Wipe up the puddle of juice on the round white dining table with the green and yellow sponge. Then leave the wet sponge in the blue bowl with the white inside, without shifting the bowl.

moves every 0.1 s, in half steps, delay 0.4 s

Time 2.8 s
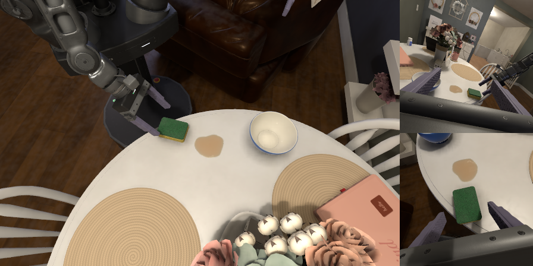C564 R472641333553583486474500403093e416512380 L548588396462510408408484537110e510553507

R527540491e559538500
R527540491500502500479
R522534494
R516526497
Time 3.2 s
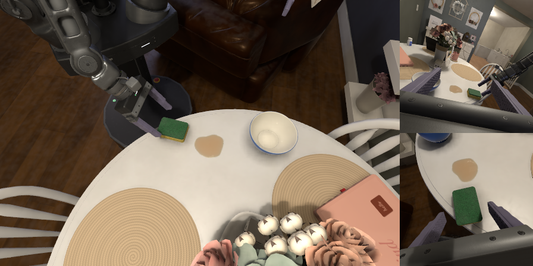C564 R475645332553583486474500403093e422515380 L548588396462510408408484536110e510553507

R506514497
hold
R499498501
R499498501500498500476
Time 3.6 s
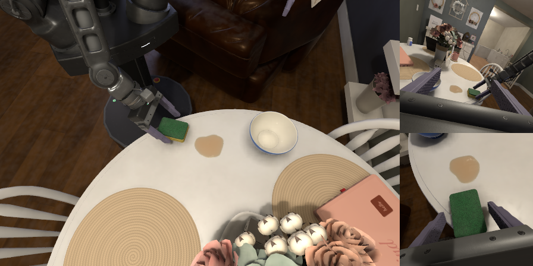C564 R480653331553584485473500404093e431522379 L548588396462510408408484536110e510553507

hold
hold
hold
R500498500
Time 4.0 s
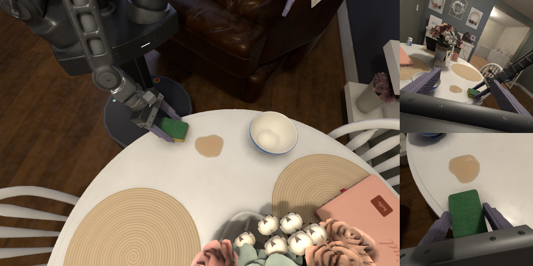C564 R480654330553584485474500403064e432523379 L548588396462510408408484537110e510553507

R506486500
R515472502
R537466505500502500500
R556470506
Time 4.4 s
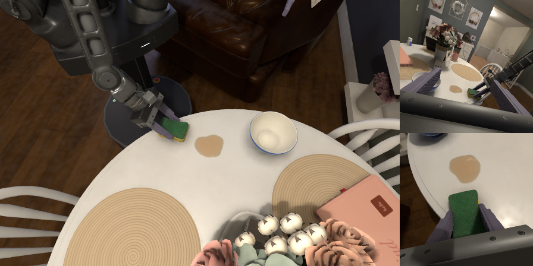C564 R480654330553584486474500403054e432523379 L548588396462510408408484537110e510553507

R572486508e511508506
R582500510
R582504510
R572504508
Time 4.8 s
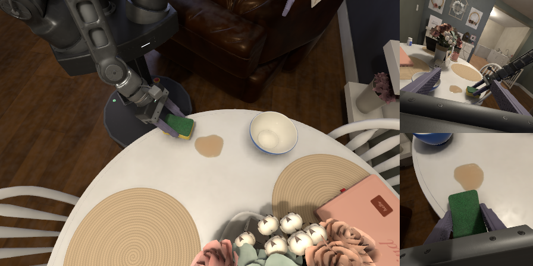C564 R489647331553584485473500404062e428519380 L548588396462510408408484537110e510553507

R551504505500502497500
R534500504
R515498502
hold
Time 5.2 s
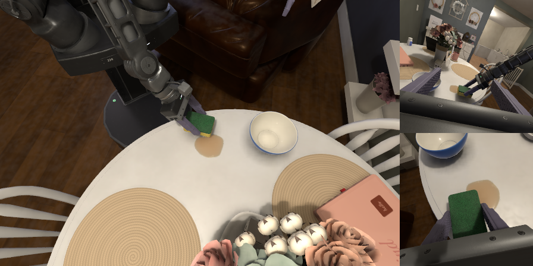C564 R506648333553584485473500404064e433524379 L548588396462510408408484536110e510553507

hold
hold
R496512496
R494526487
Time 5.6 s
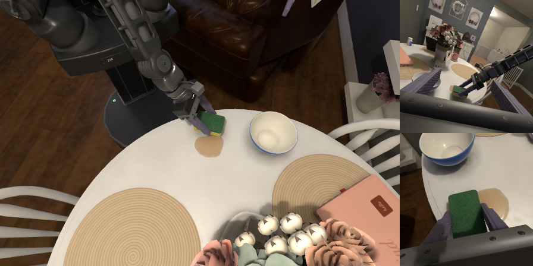C564 R511649334553583485472500404056e435526379 L548588396462510408408484536110e510553507

R491528476
R487520468
R485508460e505514479
R481504450e501512475
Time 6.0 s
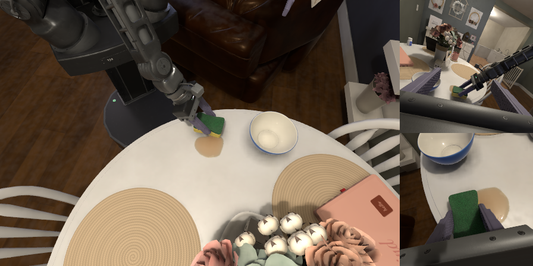C564 R511652332553583485472500404054e437528378 L548588396462510408408484536110e510553507

R480502445e499510472
R480502445
R481502447
R484502447
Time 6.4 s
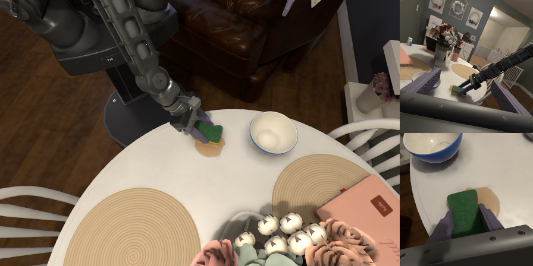C564 R508654324554583485473501404054e438531374 L548588397462510408408484536110e510553507

R499502452
R516502461
R529500484
R536500507
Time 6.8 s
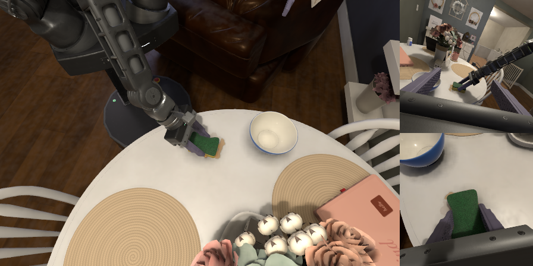C564 R506654314554583485473501404054e437532369 L548588396462510408408484537110e510553507

R531500531
R522500548e510496532
R516500556
R514502557
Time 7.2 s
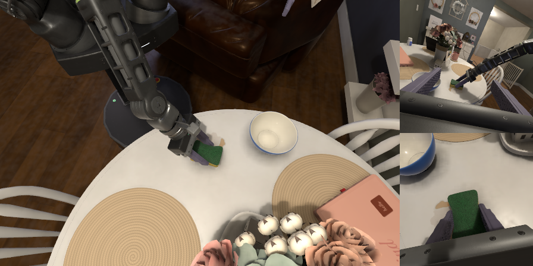C564 R511654309553583485472500404054e440537367 L548588396462510408408484537110e510553507

R513502556
R513496553
R514474539
R516448523
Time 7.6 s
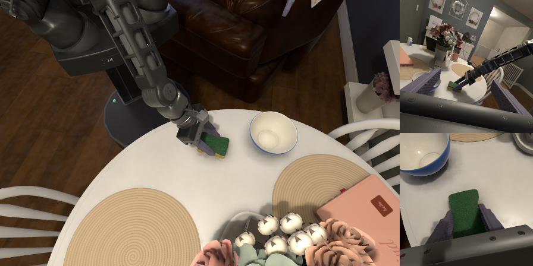C564 R515654319553583484472500404054e441535373 L548588396462510408408484536110e510553507

R522426507e498480548
R535416500
R557424497
R575440491
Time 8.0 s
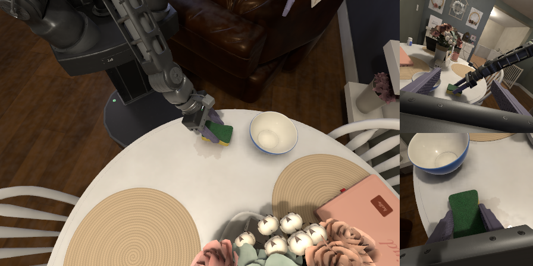C564 R519649327553583485473500404054e440531378 L548588396462510408408484537110e510553507

R591466490
R600488491
R598498489
R592500492
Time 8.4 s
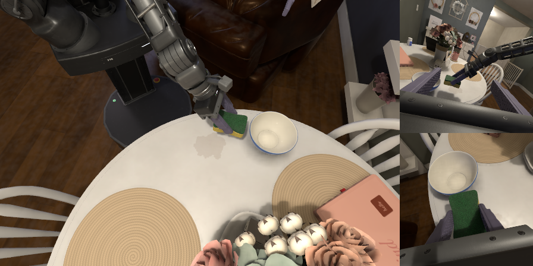C564 R531633326553583485473500404054e443533388 L548588396462510408408484536110e510553507

R570502493
R545502497
R523498498500500497500
R506498497
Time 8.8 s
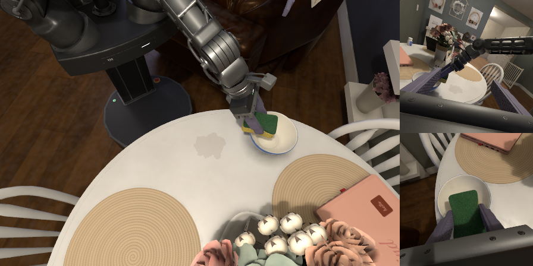C564 R553632324552584485473500404054e453551385 L548588396462510408408484536110e510553507

hold
hold
R501512499
R504528496
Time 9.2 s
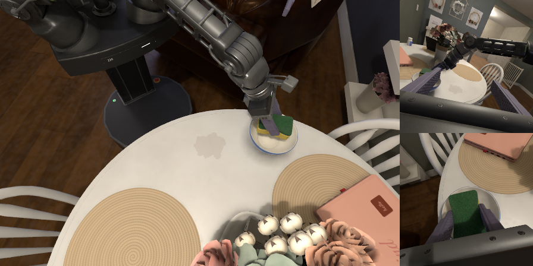C564 R560632324553584485473500404054e455558381 L548588396462510408408484536110e510553507

R506540495
R507542496
R504538496
R501530499500500500516
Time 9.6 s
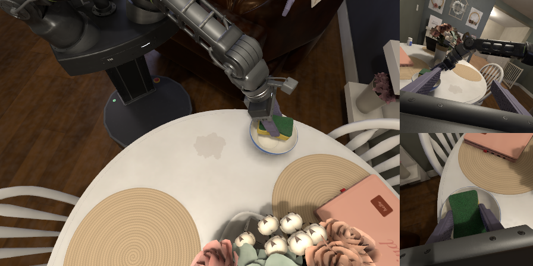C564 R560636323553584485473500404054e455561380 L548588396462510408408484536110e510553507

R500526500
R499522501
R497510500
R496502501
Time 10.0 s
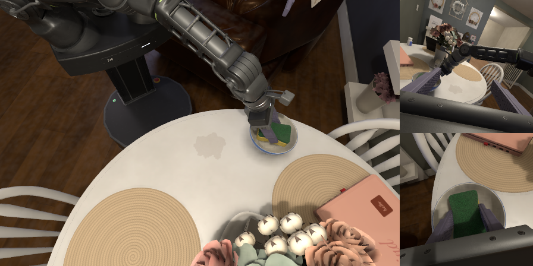C564 R562644322553584485473500404054e456568377 L548588396462510408408484536110e510553507

hold
hold
R497498500
hold
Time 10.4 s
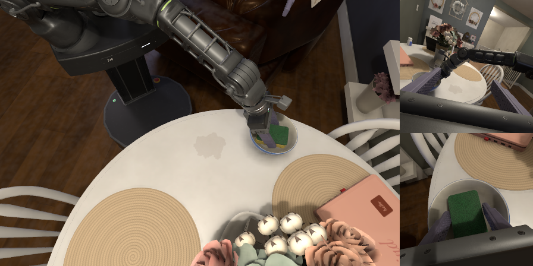C564 R562648322553584485473500404070e456570376 L548588396462510408408484537110e510553507

hold
hold
R491478502
R487456504500500500540
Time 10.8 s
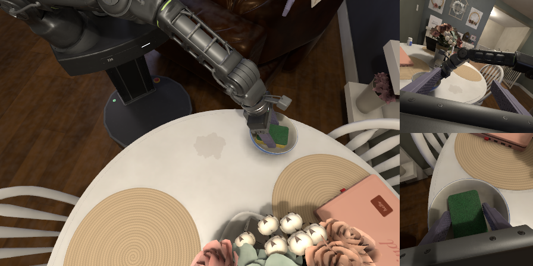C564 R562648322553584485473500404070e456570376 L548588396462510408408484537110e510553507

R480438508e496448528
R466432510e491432538
R448428515499500499500e479410546
R433432518500500497500e468402548
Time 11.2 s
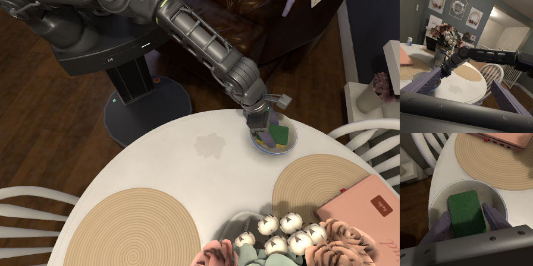C564 R561645323553584485473500404070e456568377 L548588396462510408408484537110e510553507

R425438522500500497500e460406542
R428444519499500499500
R444458516
R461472511
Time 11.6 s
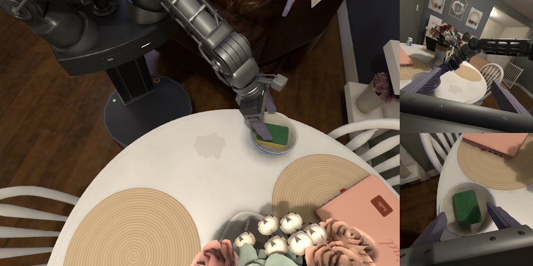C564 R551628326554583485473500404098e451546387 L548588396462510408408484537110e510553507

R480488505
hold
R497498500
hold
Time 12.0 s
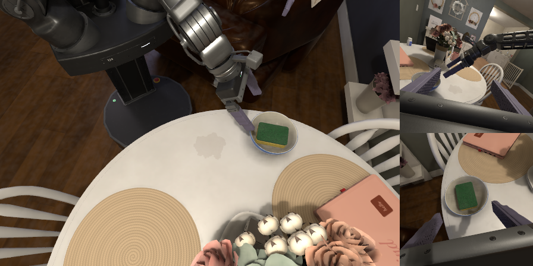C564 R539619329555582484473500404110e443532393 L548588396462510408408484537110e510553507

hold
hold
hold
hold
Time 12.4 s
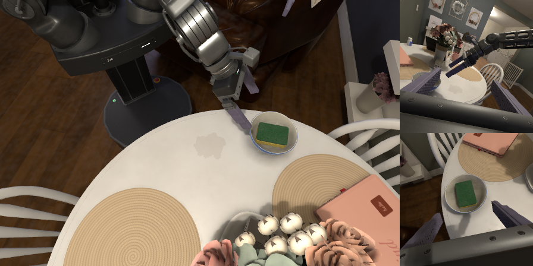C564 R538619329555582484473500404110e442532393 L548588396462510408408484537110e510553507

hold
hold
hold
hold
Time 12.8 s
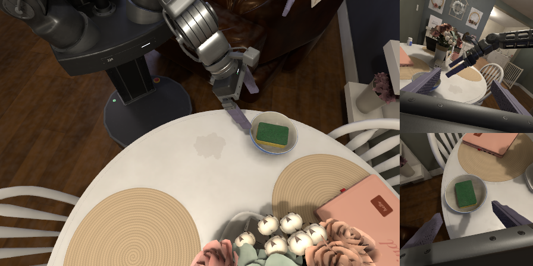C564 R538619329555582484473500404110e443532393 L548588396462510408408484537110e510553507

hold
hold
hold
hold
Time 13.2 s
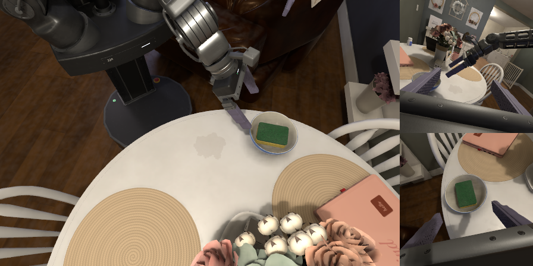C564 R538619329555582484473500404110e443532393 L548588396462510408408484537110e510553507

hold
hold
hold
hold
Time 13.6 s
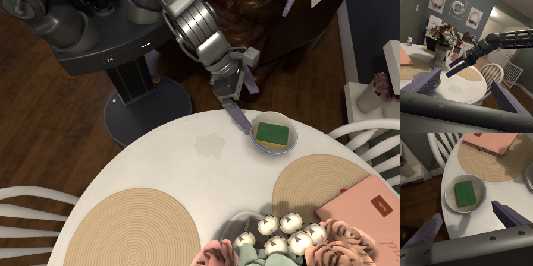C564 R538619329555582484473500404110e443532393 L548588396462510408408484537110e510553507

hold
hold
hold
hold
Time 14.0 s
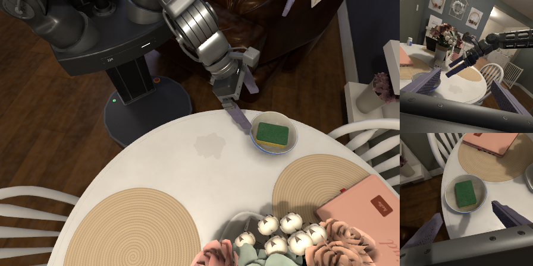C564 R538619329555582484473500404110e443532393 L548588396462510408408484537110e510553507

done
